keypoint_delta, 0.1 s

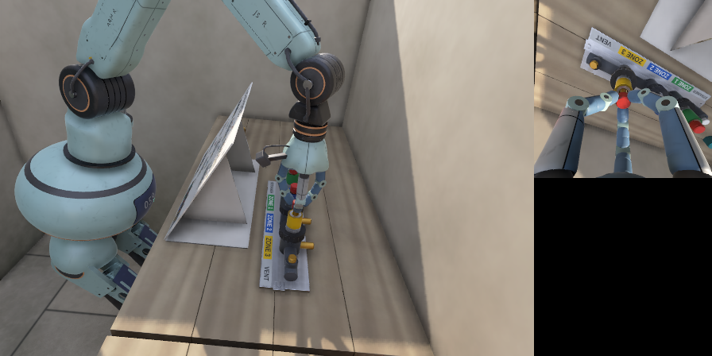R 95 378 519, 0 100 0, 9 0 100, 16, tips 0 -16 146, 15 8 146, -14 8 146. Base. Camera 521, 4 53 85, 100 -8 0

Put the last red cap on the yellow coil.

R500505500501500515499500485t500510496i486494493m514493493
